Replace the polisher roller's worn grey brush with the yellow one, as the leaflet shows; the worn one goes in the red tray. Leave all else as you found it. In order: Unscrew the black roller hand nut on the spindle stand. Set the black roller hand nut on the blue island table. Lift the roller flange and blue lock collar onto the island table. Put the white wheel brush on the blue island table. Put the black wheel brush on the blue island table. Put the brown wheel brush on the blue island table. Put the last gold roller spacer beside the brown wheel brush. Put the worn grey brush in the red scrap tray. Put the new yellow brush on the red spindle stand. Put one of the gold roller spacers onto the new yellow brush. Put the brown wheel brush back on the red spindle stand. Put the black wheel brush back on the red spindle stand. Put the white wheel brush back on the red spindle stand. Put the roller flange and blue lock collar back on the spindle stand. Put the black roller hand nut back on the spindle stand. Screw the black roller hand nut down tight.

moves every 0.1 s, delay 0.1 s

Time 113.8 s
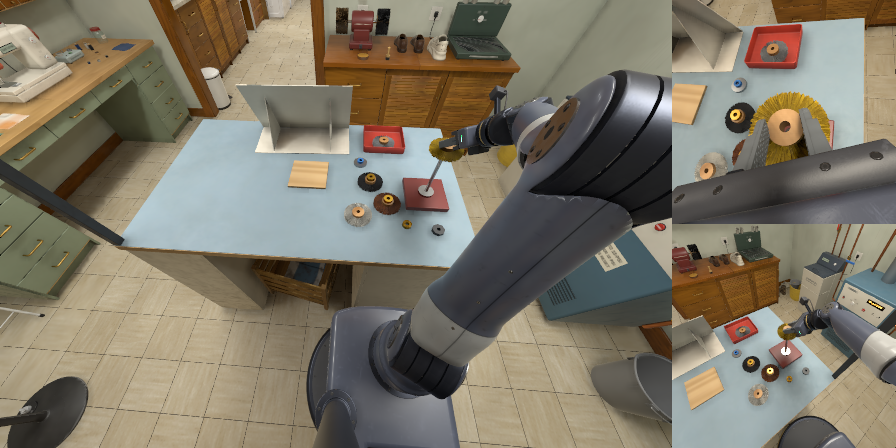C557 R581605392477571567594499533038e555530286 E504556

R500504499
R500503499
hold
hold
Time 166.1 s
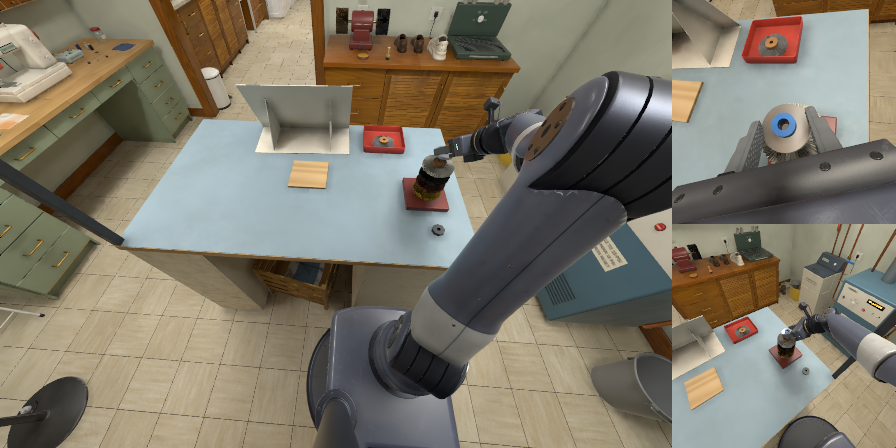C557 R580612392477571566594500533051e556531290 E504556

R500513499
R500510500
R500505500
R500502499
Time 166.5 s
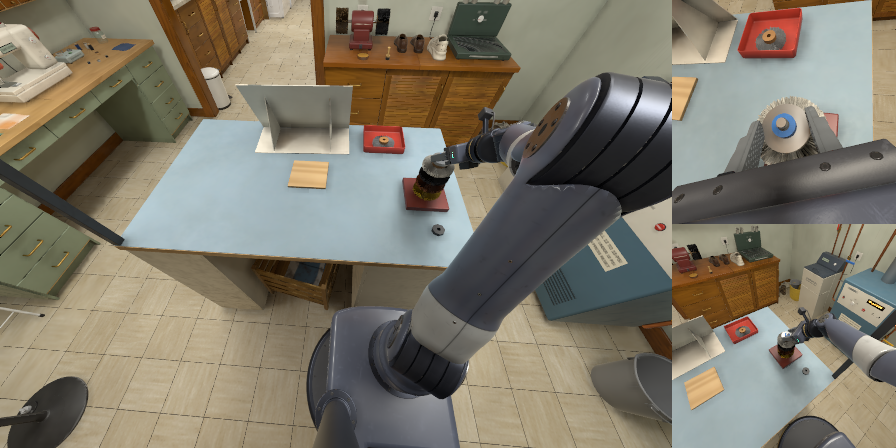C557 R580617392477571567594500533051e557532291 E504556

hold
hold
R500500499500500500514
hold
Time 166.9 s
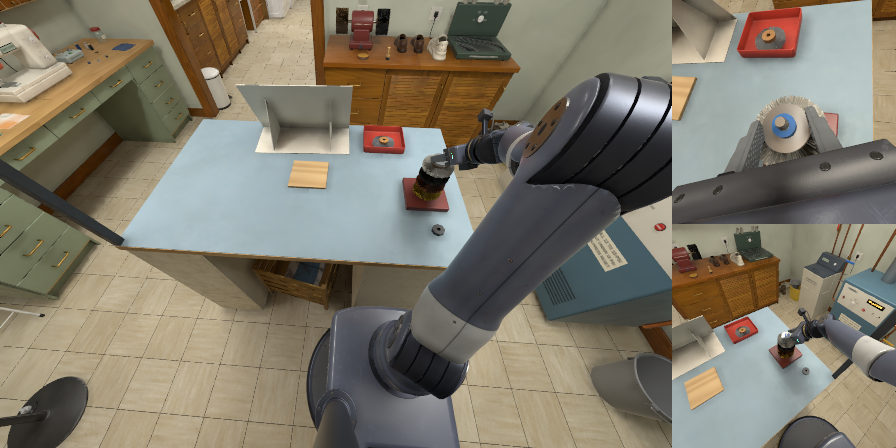C557 R580618392477571567594500533051e557532291 E504556

hold
hold
hold
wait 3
R503488491
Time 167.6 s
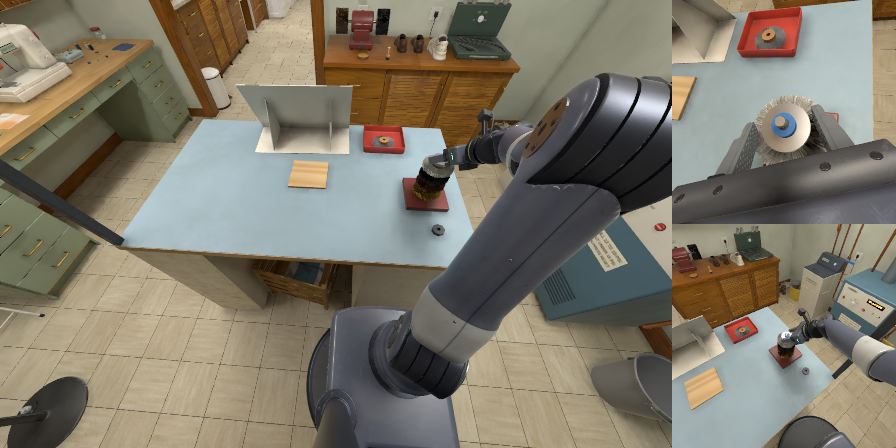C557 R580618392477571567594500533065e557532291 E504556

R506478482500499499500
R506475475501493495500
R505481474501485490489
R503494478500476485500
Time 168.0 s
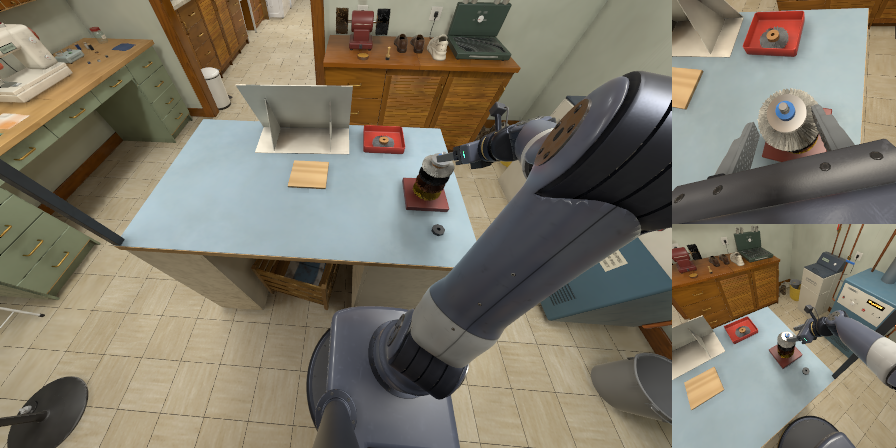C557 R583609383475572565590492543061e555529283 E504556

R500508483500470481500
R499513486501467479500
R499513486501467478500
R500514485500466478500
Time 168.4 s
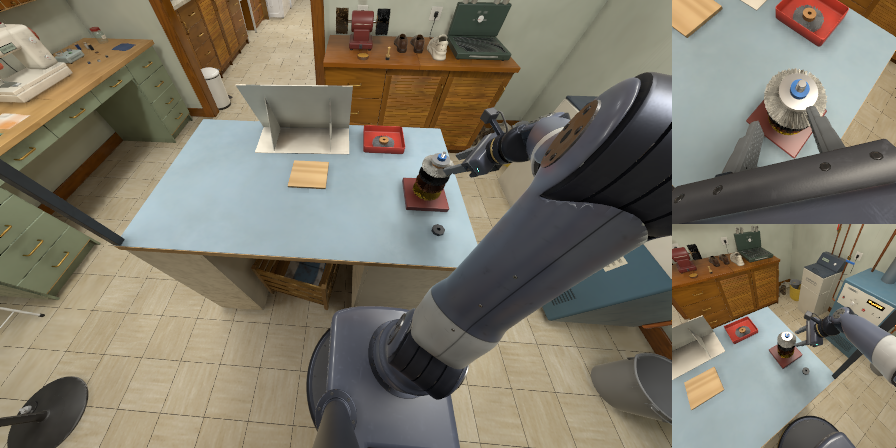C557 R583612376471579554559471575054e556529283 E504556

R500514485500467479500
R500514485500466480500
R499513485500465482500
R500513486500465483500
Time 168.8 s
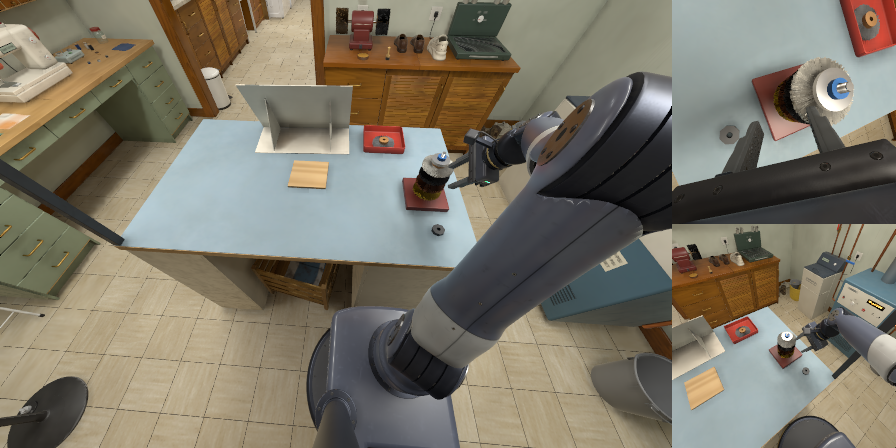C557 R583620369474589537496460592054e556530285 E504556

R500513485500464483500
R500513485500463485500
R500513485500463487500
R500513485499463487500
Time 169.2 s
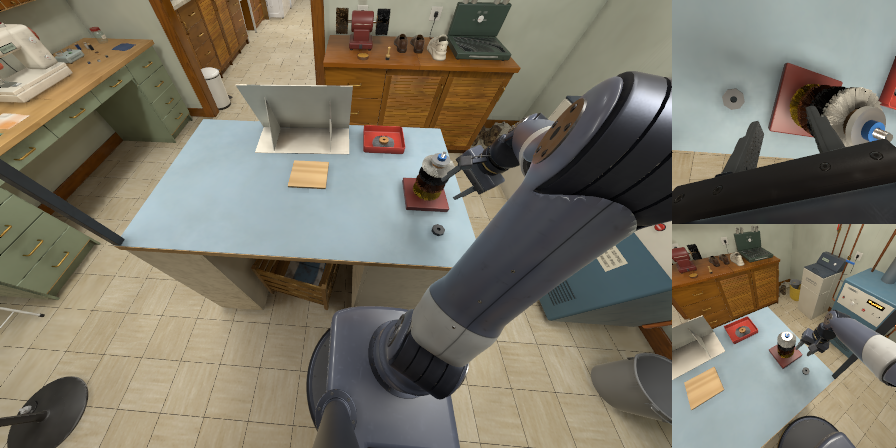C557 R583626363478595524439468573054e556530287 E504556

R500512485498463488500
R501512486498462489500
R501513486497462490500
R501513485497462489500
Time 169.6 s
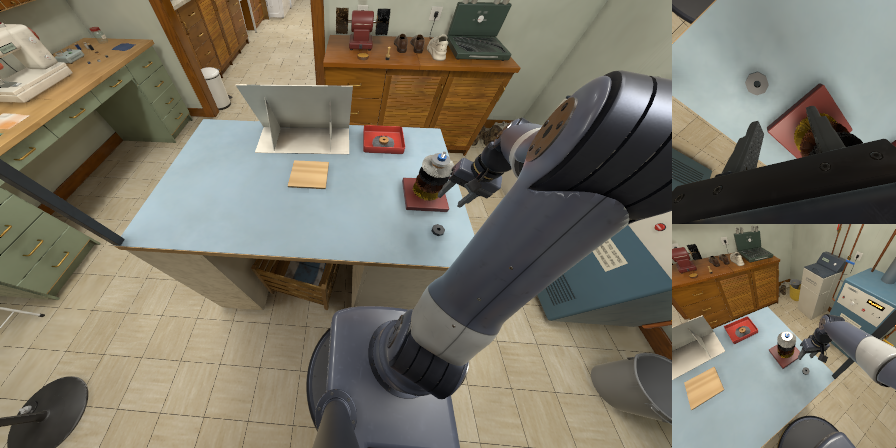C557 R583631357485598510405483527054e556531289 E504556

R502514485497463489500
R502520487497465490500
R501529489497469492500
R501533493498480495500
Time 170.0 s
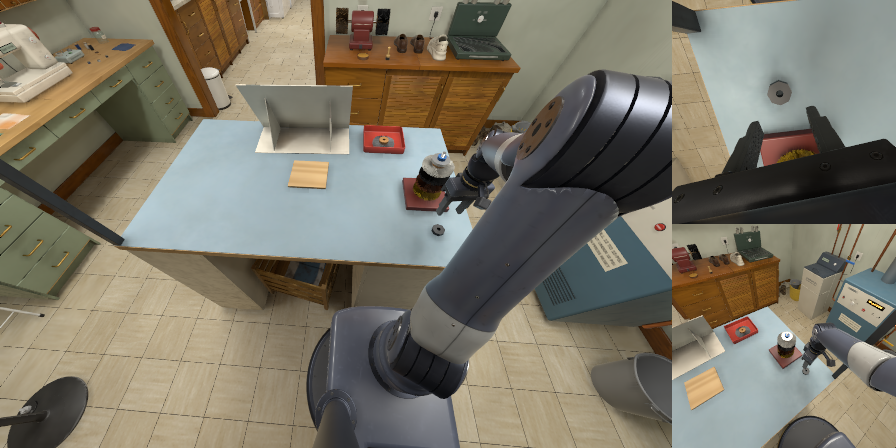C557 R584641351498600500403498475054e555532291 E504556

R501531496500492498500
R500519498500498499500
hold
hold
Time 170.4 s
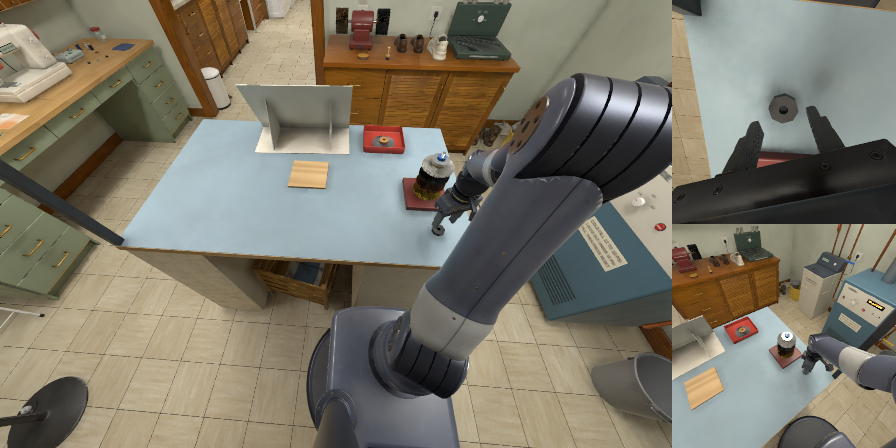C557 R584650350500600499405500467054e557534296 E504556

hold
R501507500
R501515500
R500520499
R500520499
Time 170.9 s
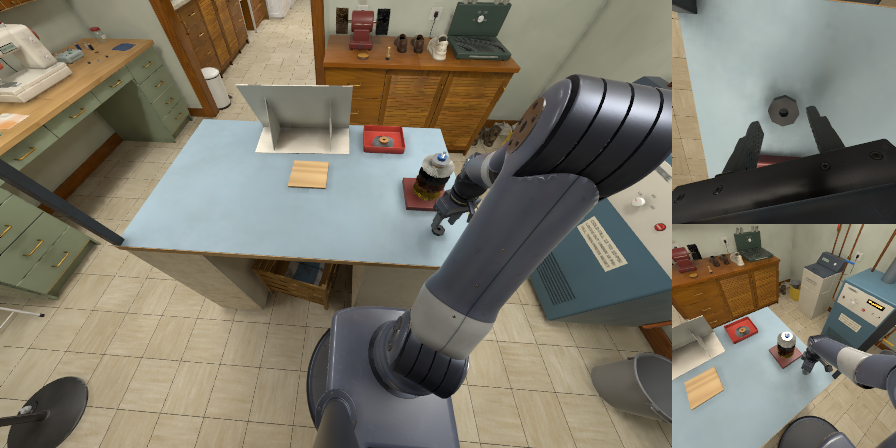C557 R584654351500600499405500468054e558536299 E504556

R500518500
R500514500
R500507499
R500502499
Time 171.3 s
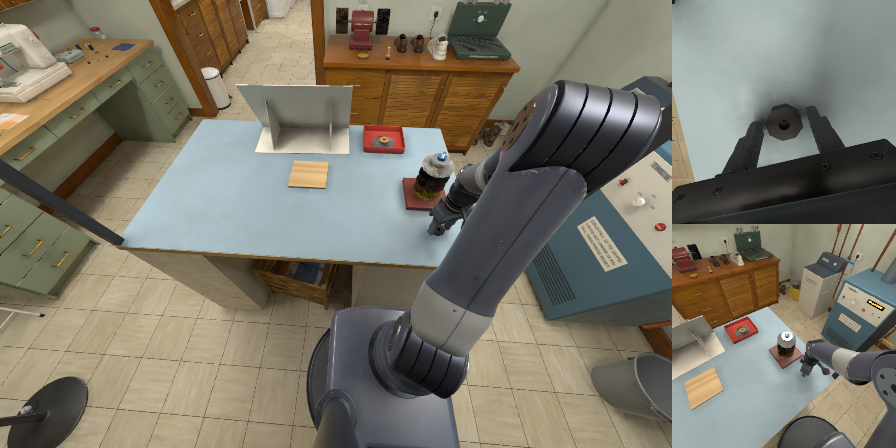C557 R584661351500600499405500468054e560538302 E504556

hold
R500499499501501500478
hold
R500499500500500500500
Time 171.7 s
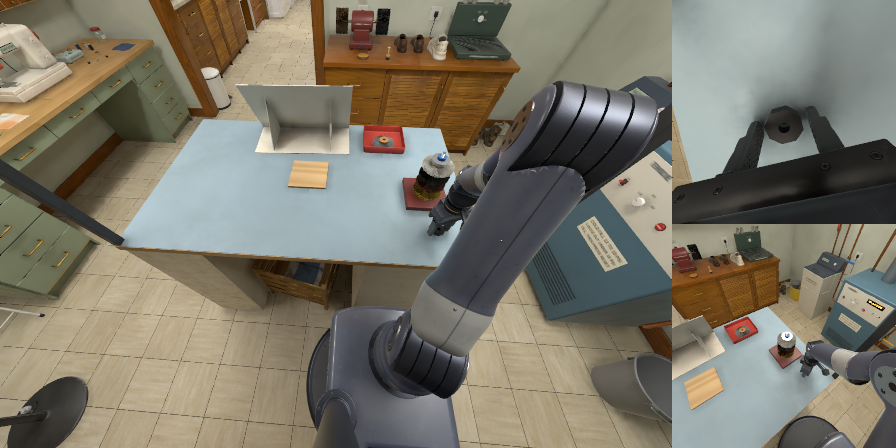C557 R584662351500600500405500468048e560538302 E504556

R500500500
hold
hold
R500486499500500500490
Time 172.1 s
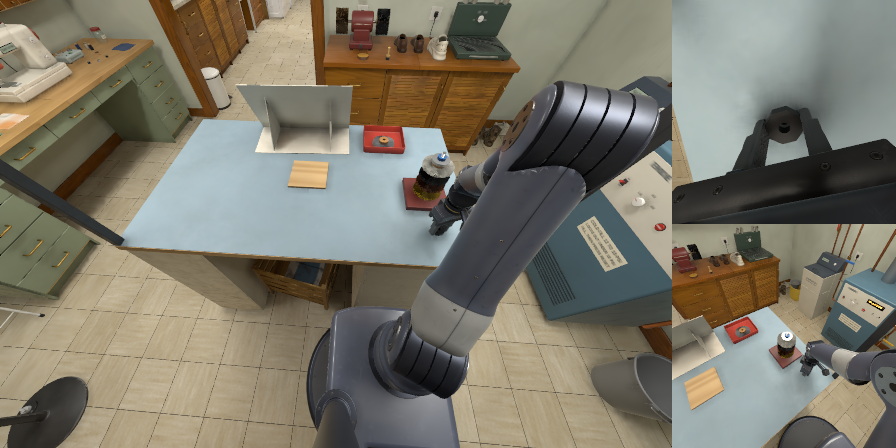C557 R584661351500600500405500468038e560538302 E504556

R500470499
R500457500
R500450501500499500500
R500446503500496500500
